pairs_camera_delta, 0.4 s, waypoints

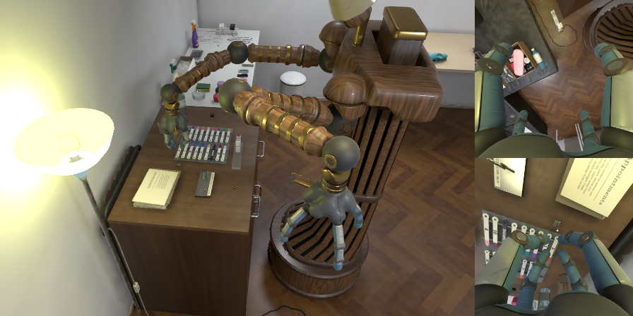R -289 -69 1708, 1 75 67, -85 -35 40, 30, tips 0 -25 179, 25 0 179, 0 25 179, -25 0 179. L 235 201 985, 1 74 67, -21 -65 73, 195, tips 0 110 179, 110 0 179, 0 -110 179, -110 0 179. Base. Camera 2062, 0 -74 -67

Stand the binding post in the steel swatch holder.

R: position x=-8 y=+35 z=+13 rotation rx=+0.2 ry=+13.9 rz=+12.6 grip=+1 thumb thumb_x=+0 thumb_y=+0 thumb_z=+0 index index_x=+0 index_y=+0 index_z=+0 middle middle_x=+0 middle_y=+0 middle_z=+0 ring ring_x=+0 ring_y=+0 ring_z=+0 | L: position x=+0 y=+0 z=+0 rotation rx=+0.0 ry=+0.0 rz=+0.0 | base forward=+0 left=+0 turn_left=+0.0
